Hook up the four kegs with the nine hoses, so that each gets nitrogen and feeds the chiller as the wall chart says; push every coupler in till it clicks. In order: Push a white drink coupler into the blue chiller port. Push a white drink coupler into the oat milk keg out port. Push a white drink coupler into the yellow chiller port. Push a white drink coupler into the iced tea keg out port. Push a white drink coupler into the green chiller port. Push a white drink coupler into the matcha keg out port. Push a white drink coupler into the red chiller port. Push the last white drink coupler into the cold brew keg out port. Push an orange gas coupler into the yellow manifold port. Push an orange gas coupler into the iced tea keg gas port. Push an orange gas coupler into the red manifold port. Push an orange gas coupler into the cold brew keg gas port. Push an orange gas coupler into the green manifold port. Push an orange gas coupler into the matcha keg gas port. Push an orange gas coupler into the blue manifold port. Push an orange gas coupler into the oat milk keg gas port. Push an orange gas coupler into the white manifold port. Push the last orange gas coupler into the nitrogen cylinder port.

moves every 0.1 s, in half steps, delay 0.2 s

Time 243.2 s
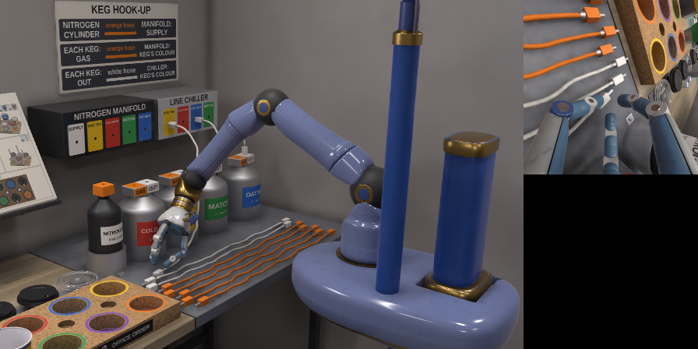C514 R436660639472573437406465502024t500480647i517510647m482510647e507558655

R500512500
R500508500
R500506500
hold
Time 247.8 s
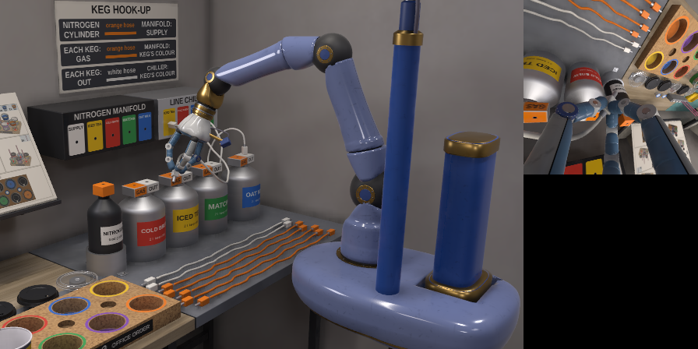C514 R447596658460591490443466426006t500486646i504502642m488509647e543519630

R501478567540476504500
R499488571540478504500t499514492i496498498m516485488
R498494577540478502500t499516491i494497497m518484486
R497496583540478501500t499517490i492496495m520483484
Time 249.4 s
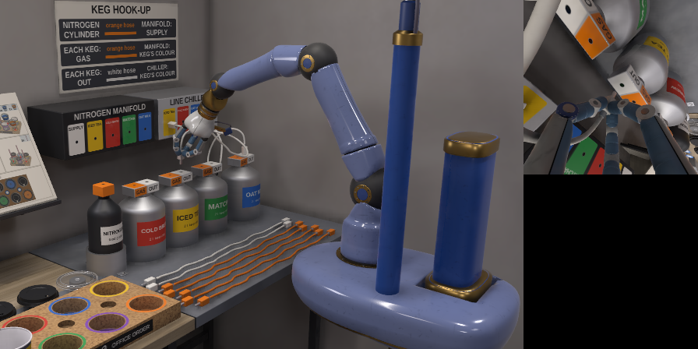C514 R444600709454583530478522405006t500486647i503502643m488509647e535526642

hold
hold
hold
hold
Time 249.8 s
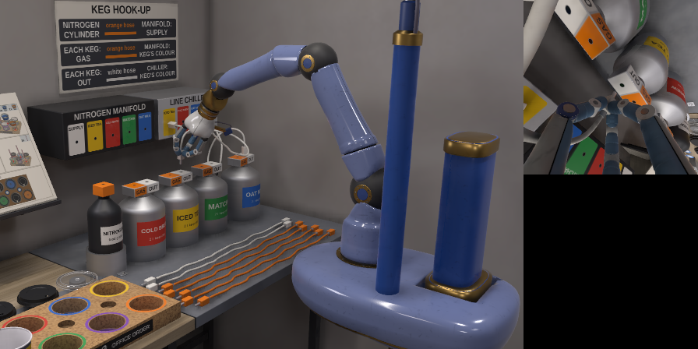C514 R444600709454583530478522405006t500486647i503502643m488509647e535526642

hold
hold
hold
R500506498499500496500
R501514496497500493500
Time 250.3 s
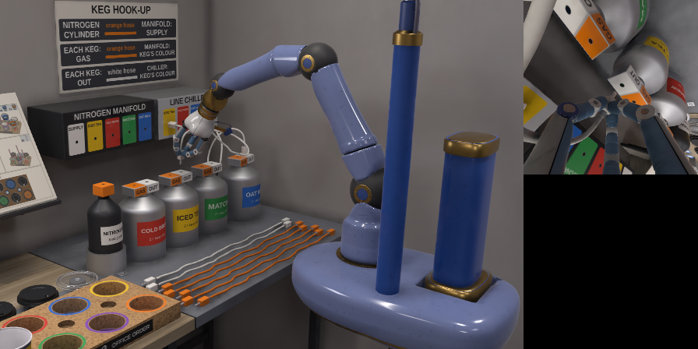C514 R444600709454583530478522405006t500486647i503502643m488509647e535526642

R499516496497500493500
R499514496499500496500
R498512498499500496500
R500510498
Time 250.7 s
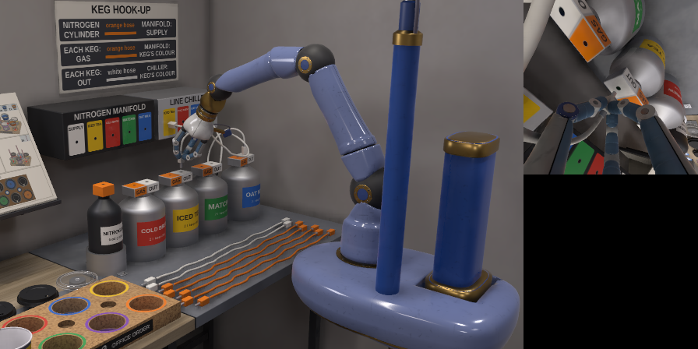C514 R444603708457586529478521405006t500486647i503502643m488509647e533527642

R500508500
R500504500500500498500
R500502500
hold
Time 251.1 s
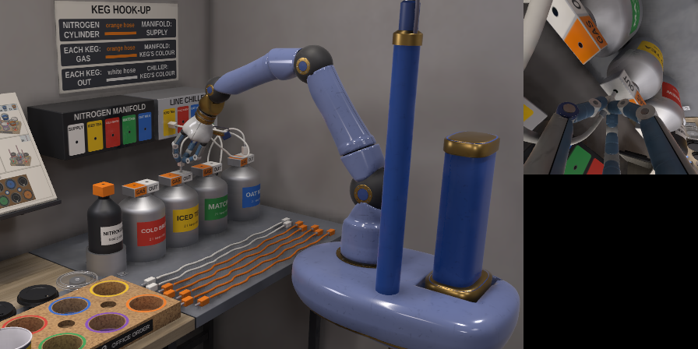C514 R444605708458586528479521405006t500486647i503502643m488509647e532528643

hold
hold
R502500500
R502500500498500502500
R502502500
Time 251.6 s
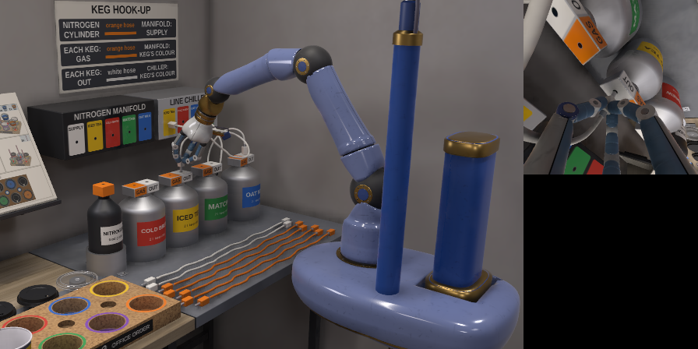C514 R444605708459587528479521405006t500486647i503502643m488509647e532528643

R502504500
R500508500
R500508500
R500506500
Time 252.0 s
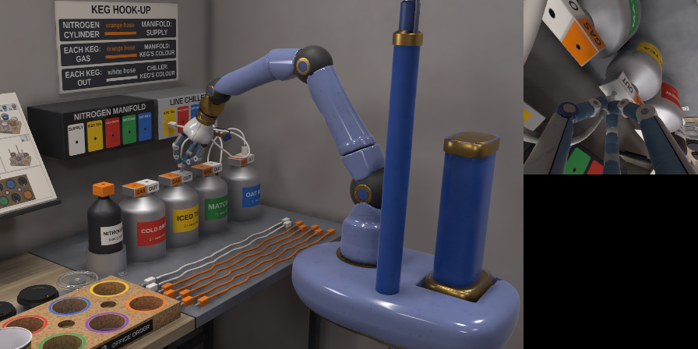C514 R444606708458587527479520404006t500486647i503502643m488509647e532528643

hold
hold
R500506500498500498500t500518490i488493491m522485485
R500508502t500521488i484491488m526483481
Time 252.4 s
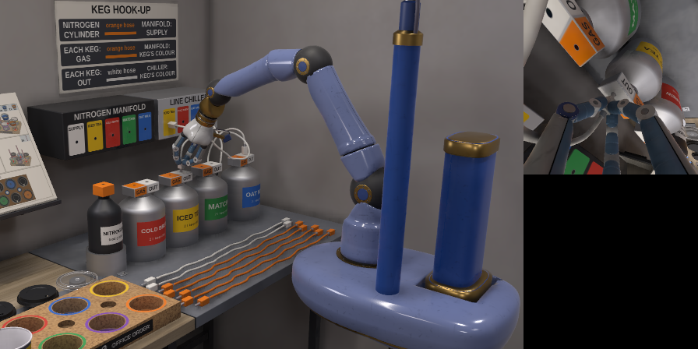C514 R444607708458587527479520404005t500486647i503502642m488509647e532528643

R498512502497500495500t500524486i482489485m528481478
R498516502t500526484i480488482m531479474
R498518502499500496500
R498516502498500498500i480488482
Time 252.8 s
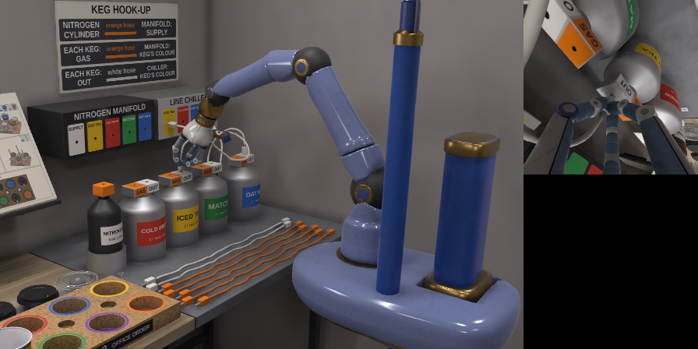C514 R444608708460588526479519404004t500486646i502502642m489509647e531529644

R495518503498500498500
R497520504
R498520502498500498500
hold
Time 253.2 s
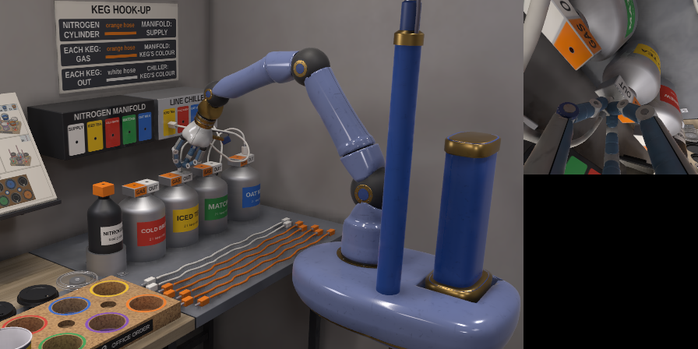C514 R444609708460588526479519404004t500487646i501502642m489509647e530530645

hold
hold
hold
hold
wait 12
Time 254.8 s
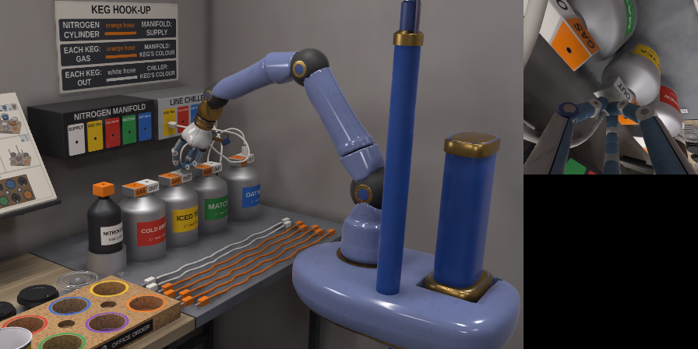C514 R444610707461588526479518404004t500487646i501502642m489509647e530530645

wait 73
R501506504t500524485i481488483m530480475
R501502504t500516490i490493491m521485484
Rt500501497i506503501m505494495
R502500502t500492500i517509504m493501499
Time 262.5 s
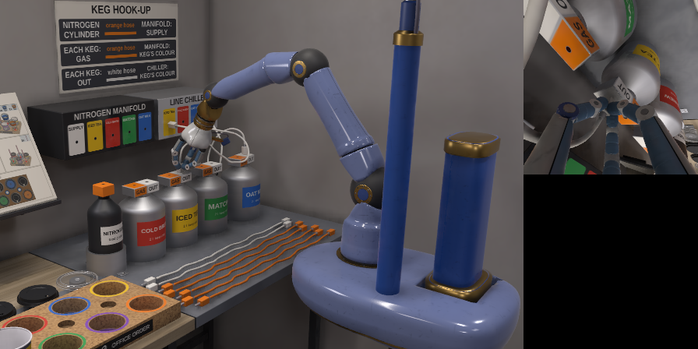C514 R444610707461588525479518404004t500487646i501502642m489510647e530530645

R506492499t500491501i519510506m492501500
R511478496t500491502m492501501
R518460491t500494501i507503502m494500500
R522446487t500499500i500499500m499500500
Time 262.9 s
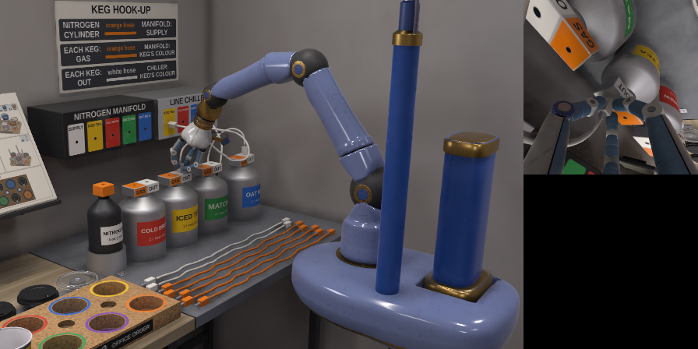C514 R444609707461589525479518404023t500480646i516509646m483511646e531529644

R525424484t500505499i494496498m506497498
R527404482t500503500i498499500m502500500
R531394473494502499500t500504499i495498498m505498498
R533398459488508502500t500499501i502501501m499501501
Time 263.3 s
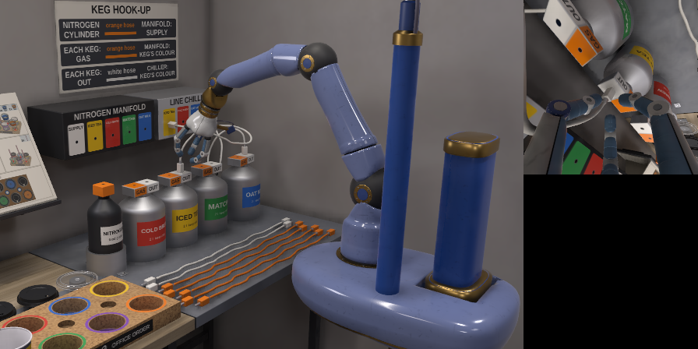C514 R448599705461589525479518404027t500478646i518510646m481511646e536525641

R536426429477516504500
R536458403469522505500
R532482388461528504500
R531494387457530501500
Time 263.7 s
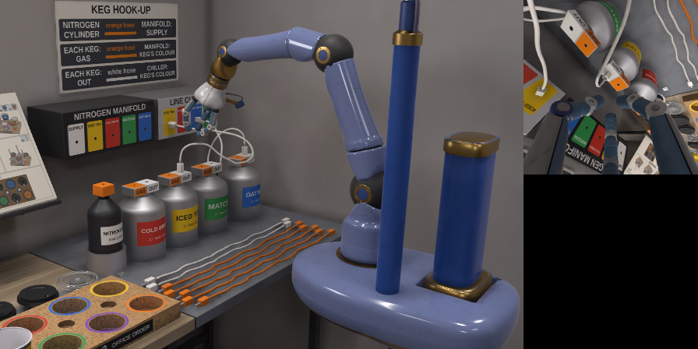C514 R456578693460590519471507405024t500479647i517509646m483510646e547518631

R527500395454530497500
R524502401453528492500
R519508408451528488500
R512518413452530486500
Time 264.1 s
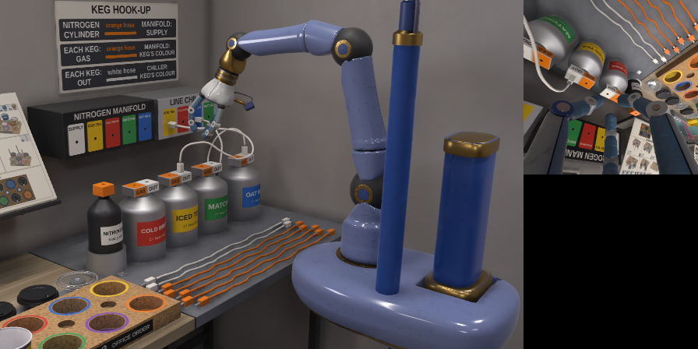C514 R462577673461592503453483413025t500479647i518510647m482510647e554516626

R501536417453532488500
R488558425457532493500
R473578439458536497500
R463592453458538499500
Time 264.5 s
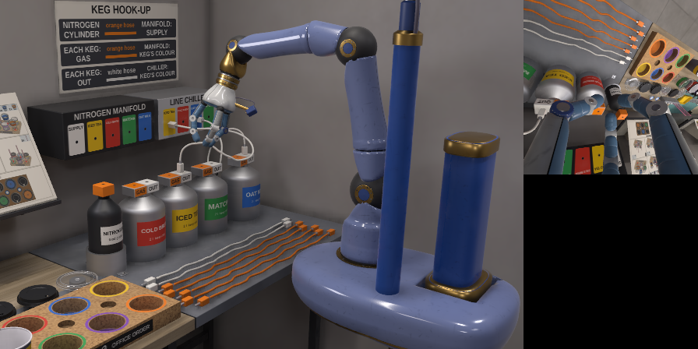C514 R465581654466592481434462435025t500479647i518510647m482510647e555515624

R457598463458538497500
R455600466458538495500
R455602464457536491500
R455604464455532489500
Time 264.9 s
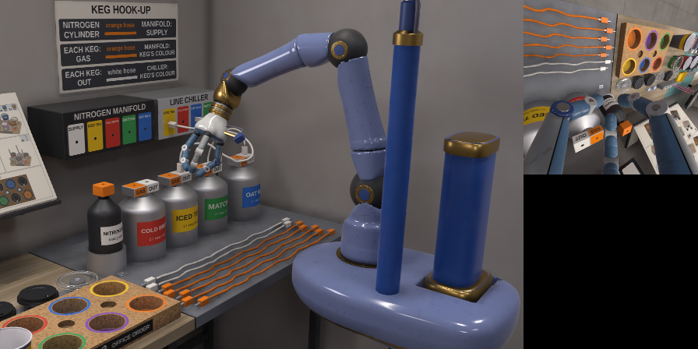C514 R456601642460584462419449472025t500479647i518510647m482510647e546518630

R453608464456528485500e413550547
R451610466458526483500
R452614472464522486500
R459616481471518489500
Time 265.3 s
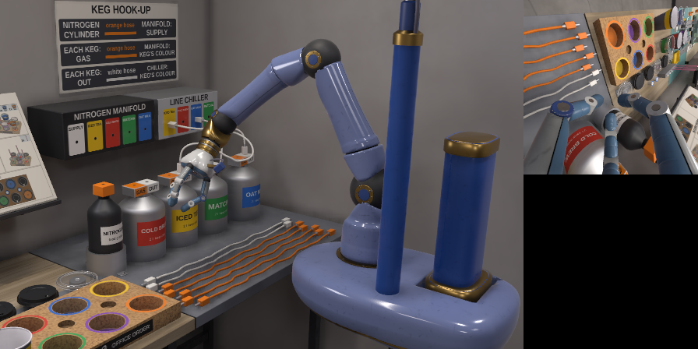C514 R447622634458574447411454505025t500479647i518510647m482510647e528528639

R466620495483512493500
R471616503
R480590509
R489560508
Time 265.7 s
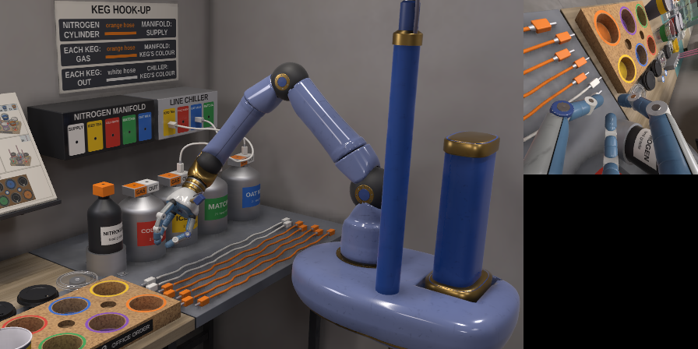C514 R439646630458567439409463521025t500479647i518510647m482510647e514545650

R495528503
hold
R500502500
hold
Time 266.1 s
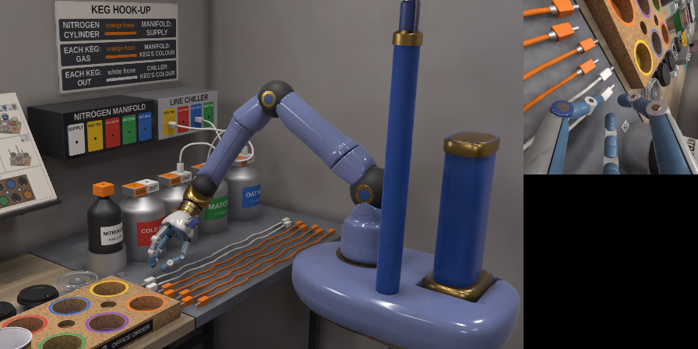C514 R436657631458567439410463522025t500479647i518510647m482510647e510551652

hold
hold
R496502489502498498500
R491508478505498495500
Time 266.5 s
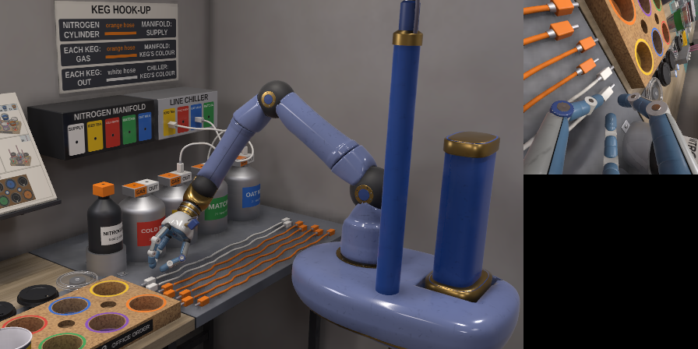C514 R436657631458567440410463522025t500479647i518510647m482510647e510551652

R486514473505498495500
R486516475
R491518482502500498500
R497520491
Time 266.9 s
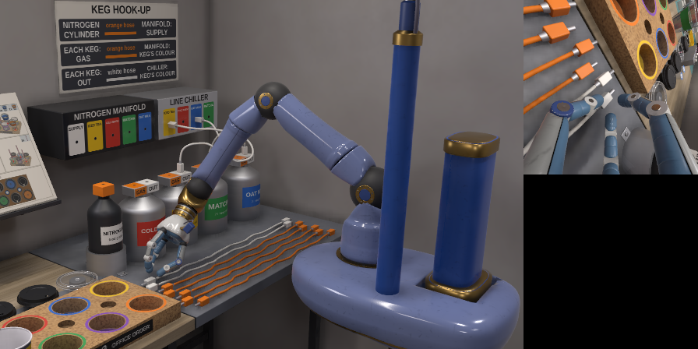C514 R434660627460570441408465520025t500479647i518510647m482510647e507552649

R500518498
R500514500
R500508500
R500504500
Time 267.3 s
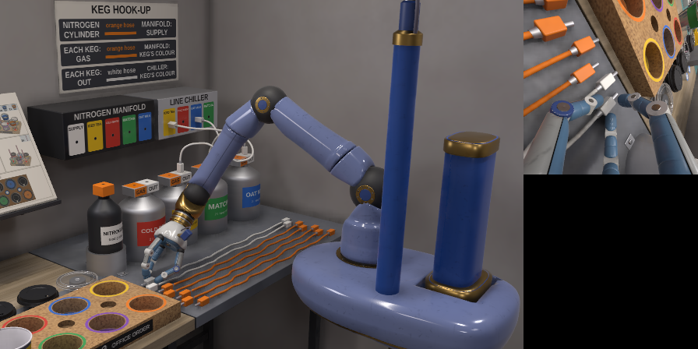C514 R433663626461571441408465519025t500479647i518510647m482510647e506554649

hold
R500502500
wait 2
Rt500505500i495498500m504497500
hold
Rt500502500i498499500m502499500
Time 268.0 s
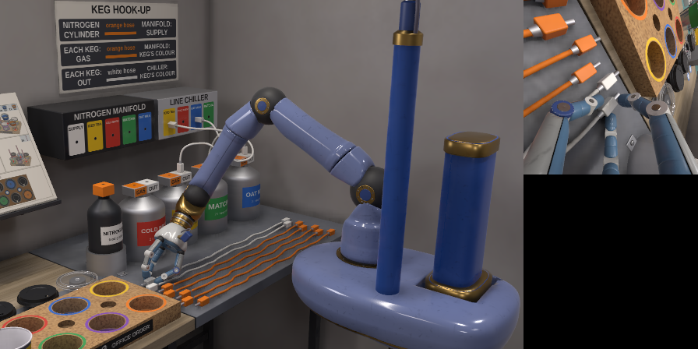C514 R434664625461571441408465519023t500481647i518510647m482510647e506555650

Rt500504498i494497497m506497497
Rt500508496i491495494m510494494
Ri491495495
Rt500505498i497498499m505495498
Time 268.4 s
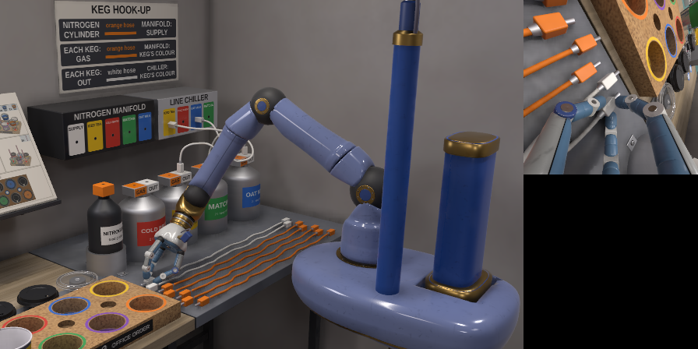C514 R433664625461571441408465519013t500484646i511506645m486509646e506555650

Rt500505498m505494497
R500496500t500507497i499499500m507492496
R500488500i497499499m509491495
R500476500t500510495i494497496m512489492
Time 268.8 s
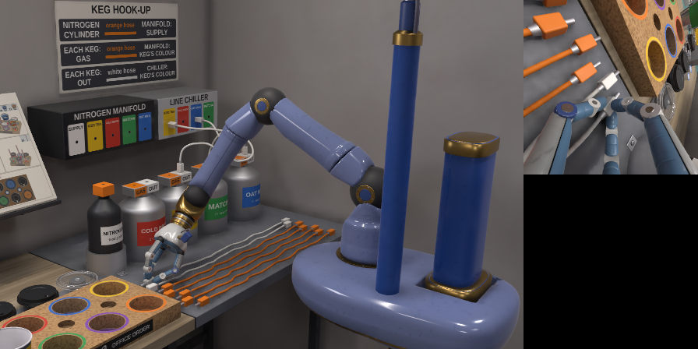C514 R433664625461571441408465519011t500485646i508505643m487509646e506555650

R500466500t500511495i493496496e508476485
R500460500m512489492e511474484
R500462500i495497497e512476488
R502468500t500511494m513488491e511480492
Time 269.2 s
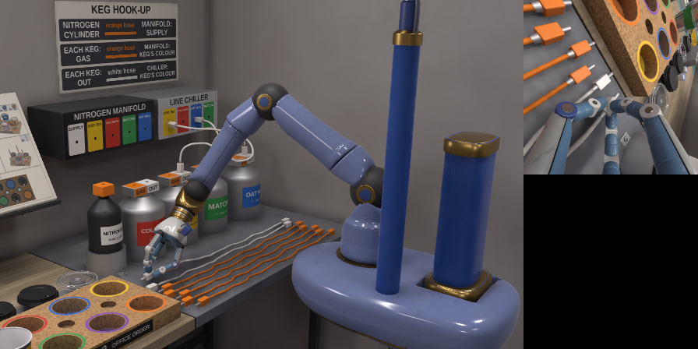C514 R433658625460571442408465520009t500486646i506504642m487509646e508550647

R500472500t500512494e510484491
R500480500i495497497m514487491e505490493
hold
Rt500513493i494497497m514486490
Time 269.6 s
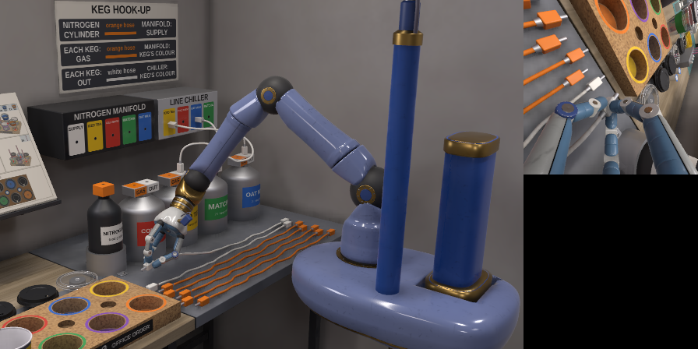C514 R433652626460571442408465520008t500486646i506503642m487509646e510547646

hold
Ri494496496m515485489
R507486505t500514493
R522466516t499514492i493496495m516484488
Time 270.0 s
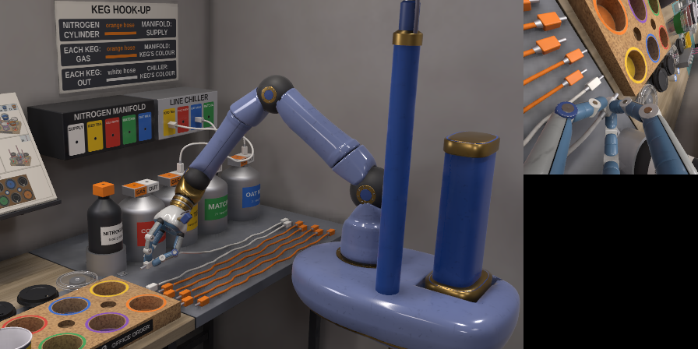C514 R433652626460571441408465520008t500486646i505503642m487508646e510547645

R538440528502502498500t499515492
R548420538505508497500t499516491i492495495m517483487
R554410543507514493500t499516491
R558406544510518489500t499516491i493496496m518483486
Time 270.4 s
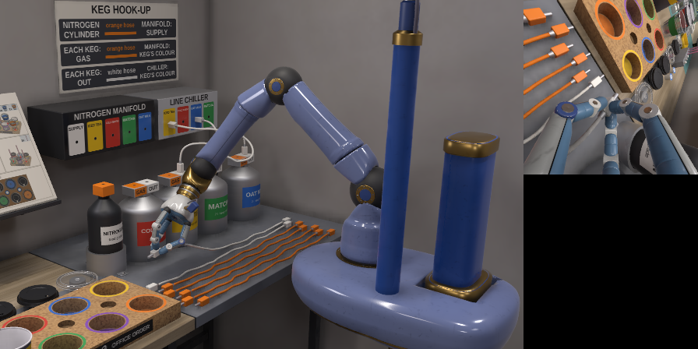C514 R440640631459572444409465522008t500486646i505503641m487508646e518537644

R558406544510522489500t499516491
R558406542512524488500
R556406544510526485500
R556404544509526481500
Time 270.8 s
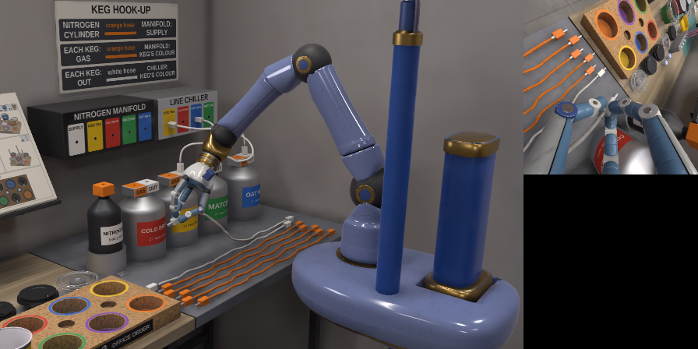C514 R450624639456577454411468532007t500486646i504503642m486508646e531526637

R556406544506526477500t499517491i494496497m518482486
R555406546505528472500
R552408551505530472500
R551416561506530475500
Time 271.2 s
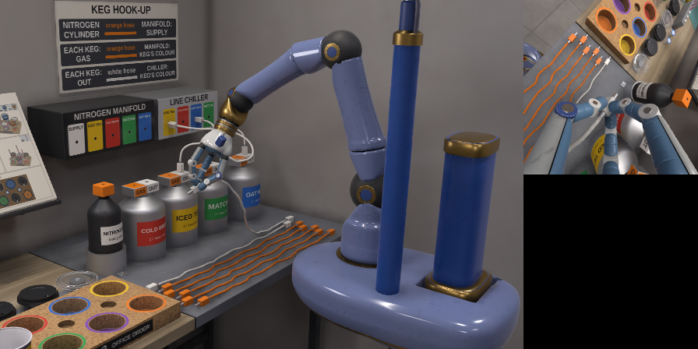C514 R464602650461586468416480550007t500486646i504503642m486508646e550517626

R546428578509532479500t499517490i495497497m518482485
R537446595513536484500
R530464604516538490500
R522478611519538497500t499517490i496498497m518481485
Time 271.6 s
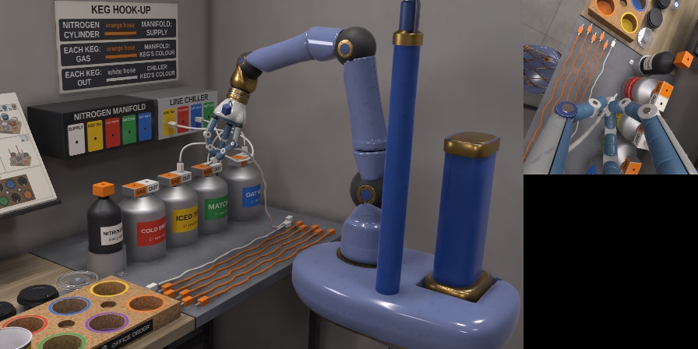C514 R473587665467593482427488568007t500486646i504503642m486508646e555516625

R520484615522538502500t499517491
R517488616522538504500t499517491i497498498m517481486
R517488616523540508500t499517491m517482486
R518486614522538512500t499517491
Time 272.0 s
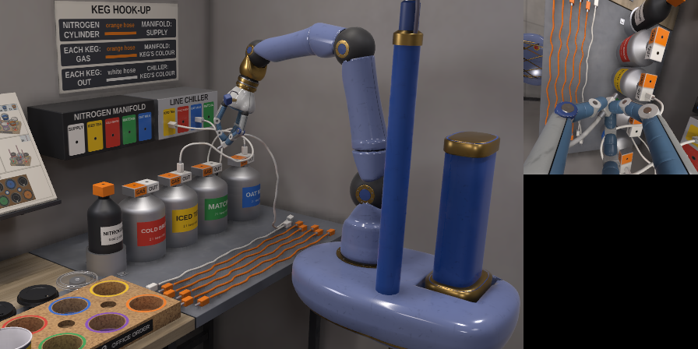C514 R478583689465594503448478582007t500486646i505503642m486508646e554516627

R520486615522536514500t499517490i497498499m517481485
R520488615522534516500t499517490i498498499m518481485
R519488617521532518500t499517490
R519488617521530520500t498517491m517481486
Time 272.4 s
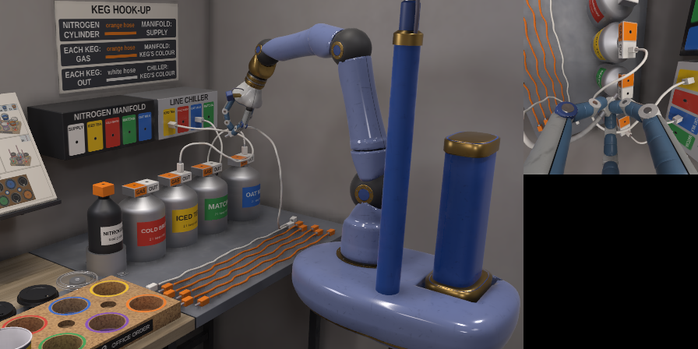C514 R481581710461589523470464588007t500485646i505503642m486507646e553517630

R519488617521528522500t498517491
R519490617520526526500t498517491i499499500
R516492616521522530500t498517491
R509494617523516532500t498517490m517481485
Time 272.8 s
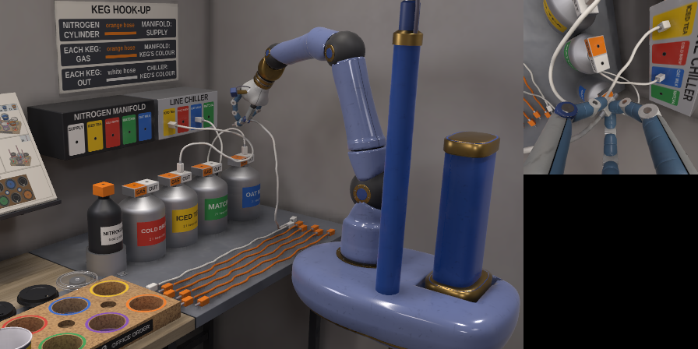C514 R485578737455577545497448585008t500485646i505503642m486507646e549519637

R492502612522510528500t498517491
R465514602518506523500t498517491
R437524589514502516500t498517491i499499500m517481486
R419530576508500511500t498517491
